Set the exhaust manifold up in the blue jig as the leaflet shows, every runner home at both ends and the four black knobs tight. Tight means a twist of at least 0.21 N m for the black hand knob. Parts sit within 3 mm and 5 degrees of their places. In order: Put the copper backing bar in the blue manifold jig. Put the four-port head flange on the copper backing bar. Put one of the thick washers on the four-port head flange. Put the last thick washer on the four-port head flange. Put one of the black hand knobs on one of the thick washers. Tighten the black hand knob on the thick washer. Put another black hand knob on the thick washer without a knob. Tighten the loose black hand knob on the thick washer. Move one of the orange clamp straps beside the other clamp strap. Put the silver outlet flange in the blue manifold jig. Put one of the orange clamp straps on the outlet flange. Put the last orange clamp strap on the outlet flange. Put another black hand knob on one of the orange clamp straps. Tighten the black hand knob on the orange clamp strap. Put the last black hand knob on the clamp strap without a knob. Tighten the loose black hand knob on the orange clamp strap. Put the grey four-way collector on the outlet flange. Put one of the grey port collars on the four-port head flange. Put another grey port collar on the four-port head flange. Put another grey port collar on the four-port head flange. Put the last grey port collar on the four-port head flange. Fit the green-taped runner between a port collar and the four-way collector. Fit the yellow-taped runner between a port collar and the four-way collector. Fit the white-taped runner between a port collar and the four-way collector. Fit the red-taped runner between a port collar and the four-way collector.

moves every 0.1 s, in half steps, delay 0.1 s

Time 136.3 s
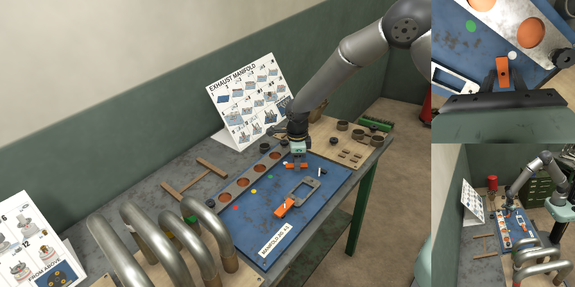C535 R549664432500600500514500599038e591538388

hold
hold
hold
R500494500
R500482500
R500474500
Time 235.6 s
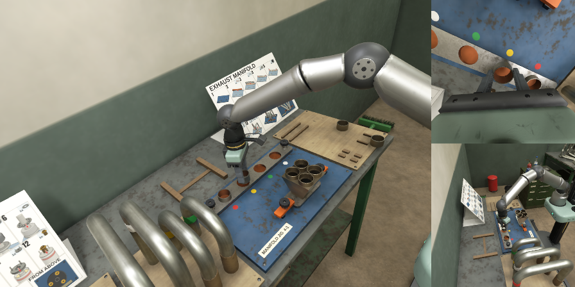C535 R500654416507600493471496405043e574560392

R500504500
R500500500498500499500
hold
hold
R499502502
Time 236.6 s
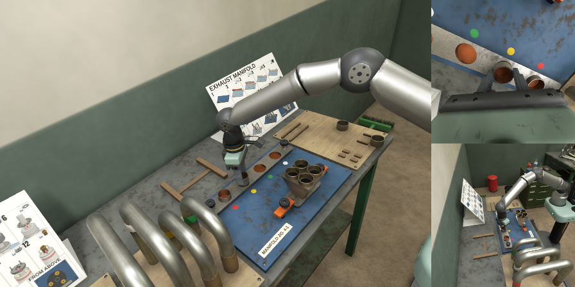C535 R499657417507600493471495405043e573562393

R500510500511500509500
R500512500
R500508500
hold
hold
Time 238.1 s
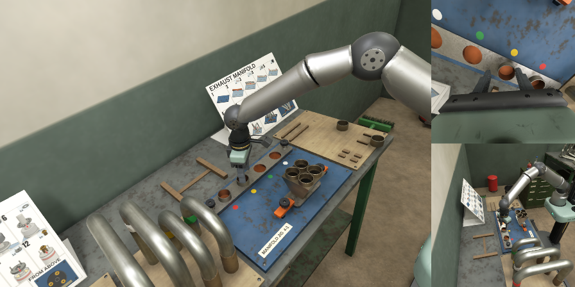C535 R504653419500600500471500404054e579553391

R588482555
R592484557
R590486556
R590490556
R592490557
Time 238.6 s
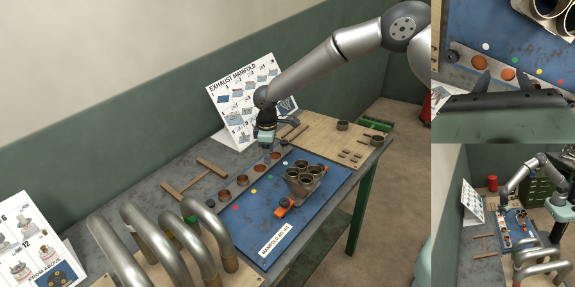C535 R528649434500600500471500404057e595542397

R592490557
R592492557
R589494558
R592494557
R592494557
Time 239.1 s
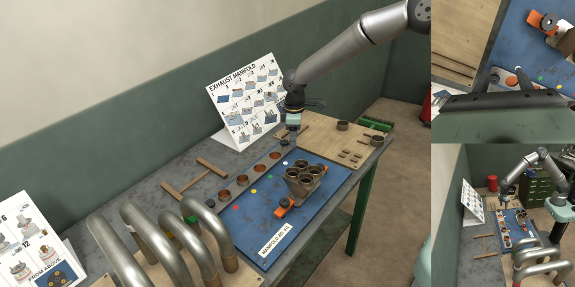C535 R553646450500600500471500404057e610537401

R592496557
R592498557
R592500557
R590502556
R590504556
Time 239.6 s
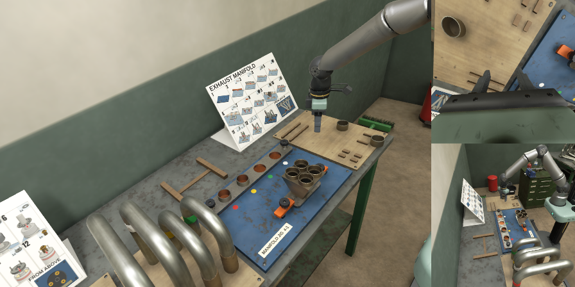C535 R579645465500600500471500404057e623536405

R592504557
R588508555e547516526
R582512553
R565516542
R540516526
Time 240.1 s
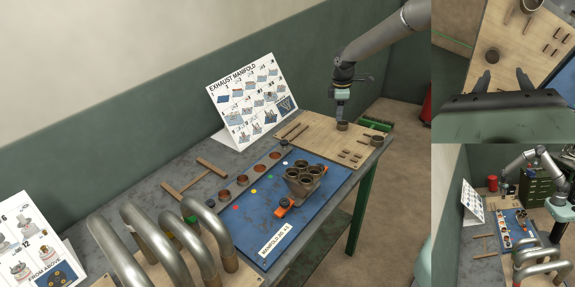C535 R603647480500600500471500404057e636540412

R520514510
hold
hold
R497500501
hold
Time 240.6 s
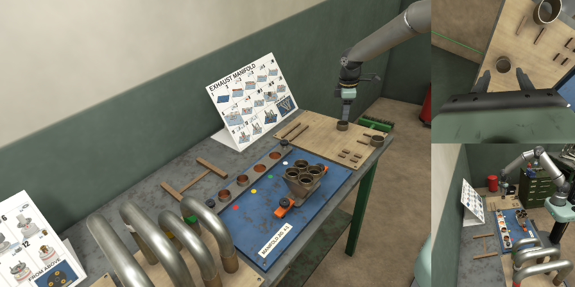C535 R609650484500600500471500404057e638542414

R500508500
R498522499
R498536499
R499544497
R501542498500502500500
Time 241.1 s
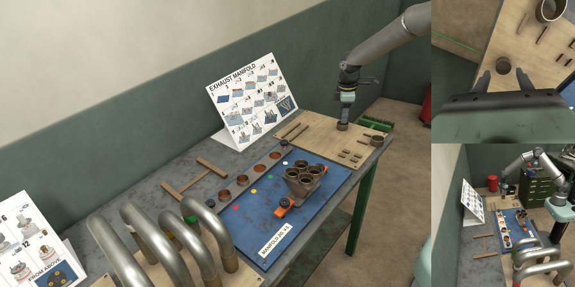C535 R609655484500600500471500404057e638544416

R500538500
R500524500
R500510500
R500502500
hold
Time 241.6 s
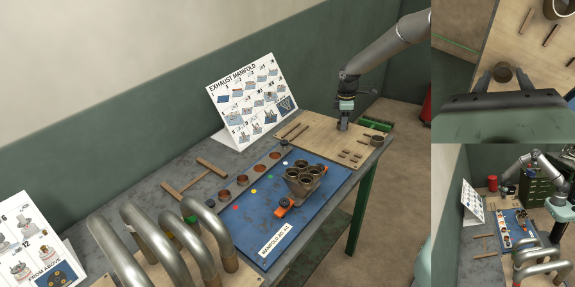C535 R609663484500600500470500405057e637548419

R500500500500500500460
R500500500500500500460
R500500500500500500460
R500500500500500500490
R500498500500500500490
R500488500500500500490
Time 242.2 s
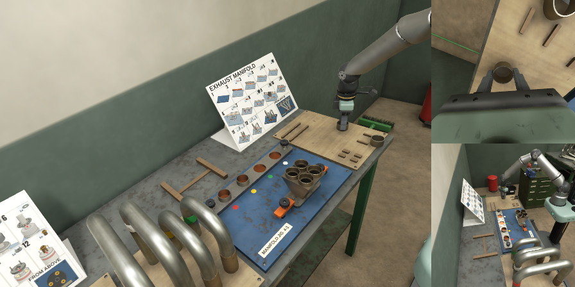C535 R609663484500600500470500405043e637548419

R500478500
R500474500
R500476500
R500486500
hold
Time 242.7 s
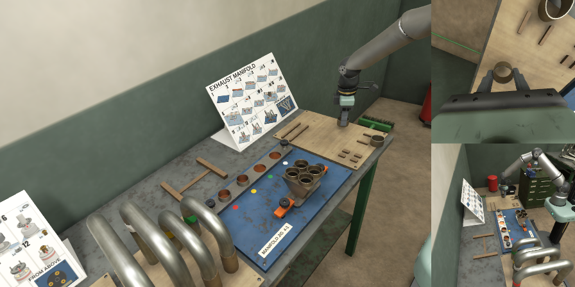C535 R609657484500600500470500405043e637545417

R500500500
hold
R498498499
R490490493
R475478486
R457468474498500499500
R437462464
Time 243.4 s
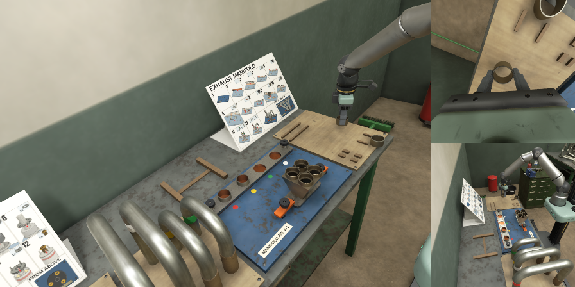C535 R606655482500600500470500405043e636543415

R425462458498498499500
R418466454497498498500
R415474452497500498500
R413478451
R412484448498500499500
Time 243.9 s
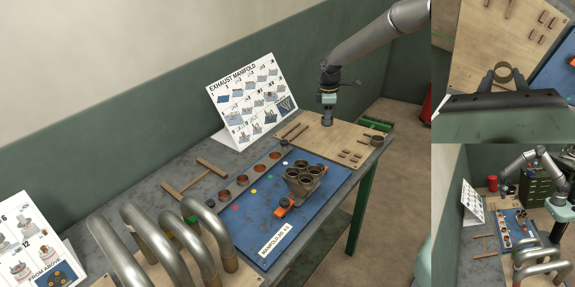C535 R586646471502600498470499404043e626538408

R412488448497500498500
R411492450
R411496450498500499500
R411498450498500499500
R411502450498500499500
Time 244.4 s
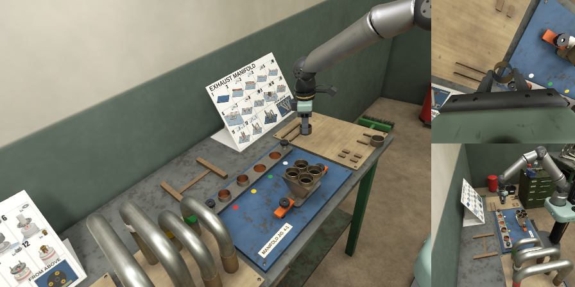C535 R561643457504600496470497405043e614538404

R413508451498500499500
R413510451498500499500
R413514451498500499500e451530499
R413520451498500499500
R416528453498498499500
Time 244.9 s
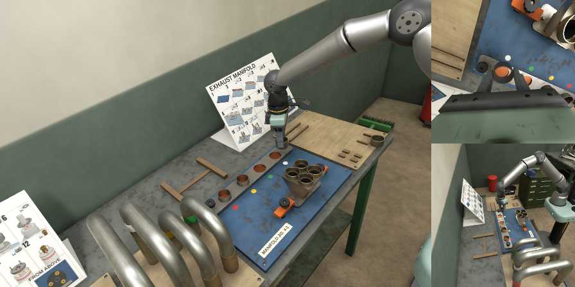C535 R536645443505600495470496405043e600543402

R421532453498498499500
R436532463497500501500
R454530475
R477524488
R492520495500500500500
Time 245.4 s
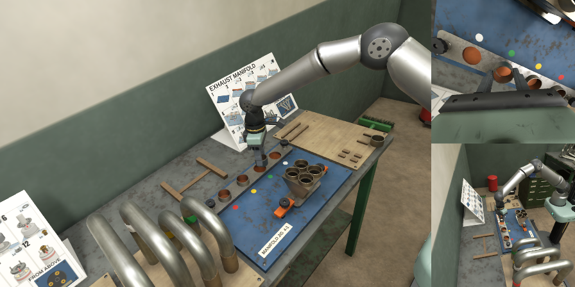C535 R517653432506600493471495405043e586554400

R500512500
hold
hold
R500504500
R499508502501500498500
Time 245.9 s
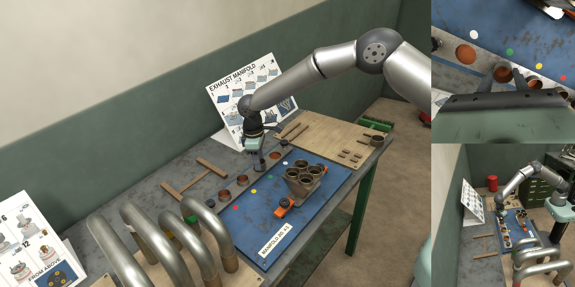C535 R516656432506600493471495405043e585555401

R497506505
R496502507502500501500
R498504503507500507500
R501508498513500513500
R501510498511500509500
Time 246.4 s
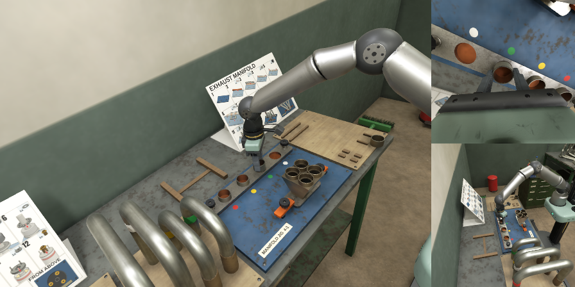C535 R516658432503600497471498404043e584556400

R501512498
hold
R500502500
hold
hold
R500502500500500500514
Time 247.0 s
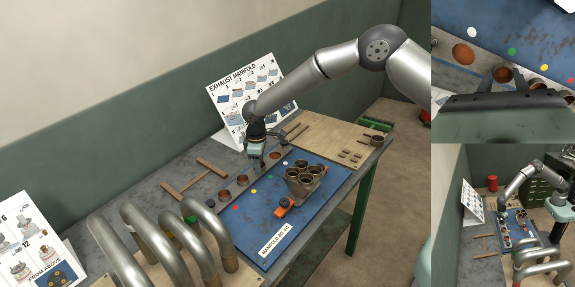C535 R516660432501600500471500404043e585553399

R500502500500500500511
hold
hold
R500490500
R500474500
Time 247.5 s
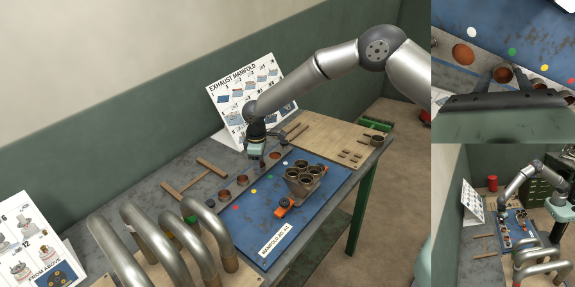C535 R516660432501600500471500404054e585553399

R515466503
R543468507
R572472514500500500503
R592476517
R601480520
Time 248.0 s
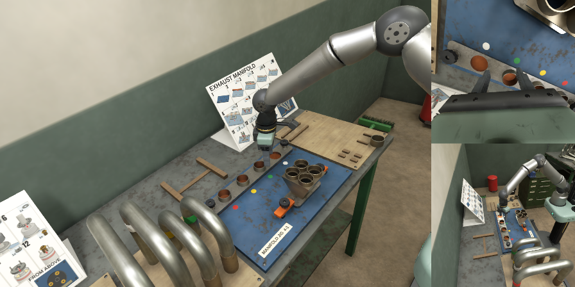C535 R528652434500600500471500404057e593545398

R604484520
R605486518
R603488517
R604490520
R604490520
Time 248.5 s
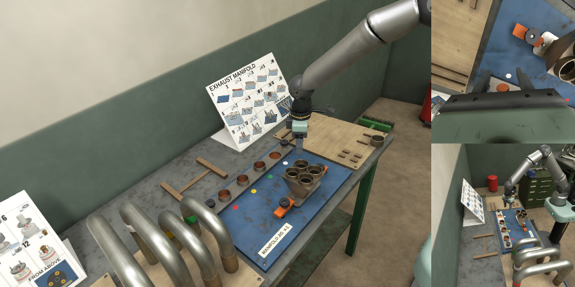C535 R556648439500600500471500404057e610533396

R604492520
R604494520
R604494520
R605494518
R604498520
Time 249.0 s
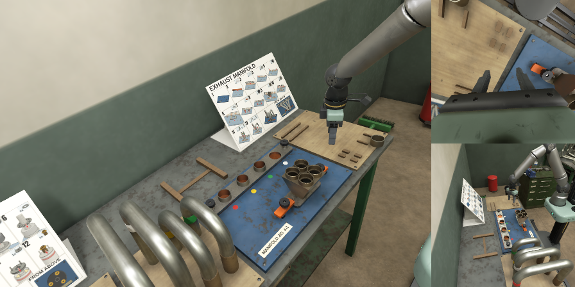C535 R585646444500600500471500404057e626526393

R604500520
R605502518e550492497
R604504520
R600508519
R592512517
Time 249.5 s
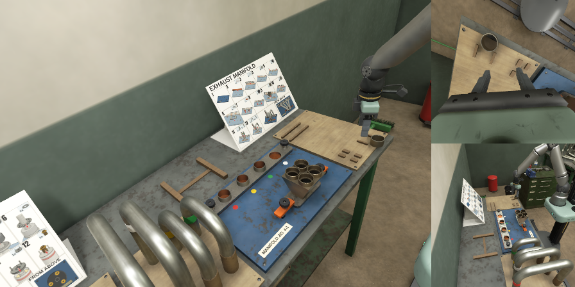C535 R614646449500600500471500404057e639524391

R575516513
R547518509
R519514503
R507506500
hold
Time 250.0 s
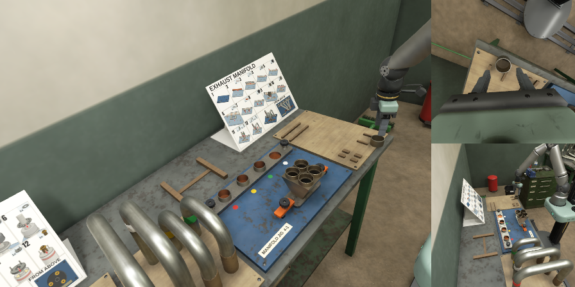C535 R628650452500600500471500404057e646525393

hold
hold
R500516500
R498532499
R498542499
R500542500
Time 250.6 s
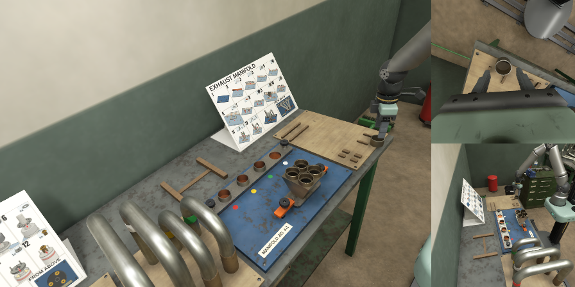C535 R629653452501600500471500404057e645526395

R500540500
R500532500
R500518500
hold
hold
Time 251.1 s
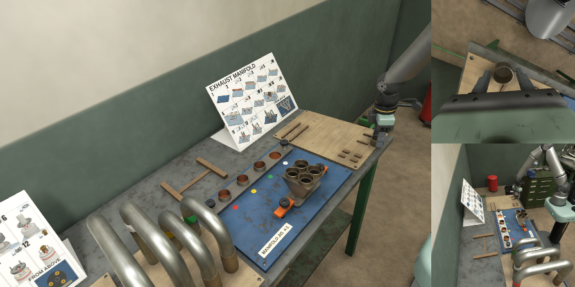C535 R629663452501600500471500404057e645531401

R500500500500500500460
R500500500500500500460
R500500500500500500460
R500500500500500500490
R500498500500500500490
R500488500500500500490
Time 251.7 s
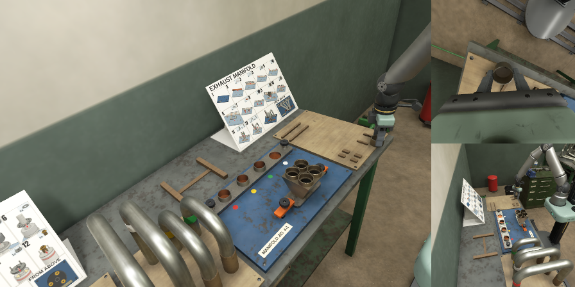C535 R629663452501600500471500404043e645531401

R500478500
R500474500
R500476500
R500486500
hold
